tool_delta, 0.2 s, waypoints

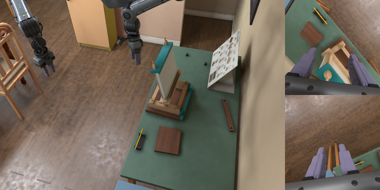R -533 958 1013, 0 100 0, 58 0 81, 30. L -60 971 1115, 5 97 -23, -34 23 91, 69. Base. Camera 1464, -2 75 66, 100 2 0

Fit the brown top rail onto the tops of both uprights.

R500500500 L487487508497497471500 B500500500
